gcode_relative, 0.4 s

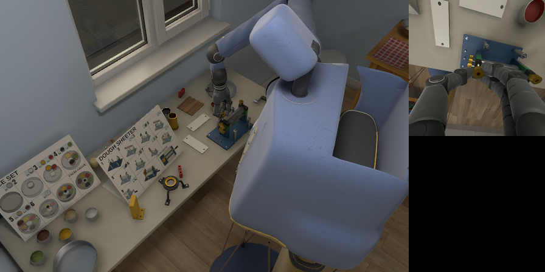R 406 -538 176, -13 3 -99, -22 -98 0, 14, tips 0 -19 177, 15 18 178, -15 17 179. Base. Camera 46 692 1523, 23 -60 -77, -94 -35 0

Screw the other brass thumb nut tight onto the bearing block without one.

G91 G1 X0.7 Y0.4 Z-1.7 A0.0 B0.0 C0.0 S0.3
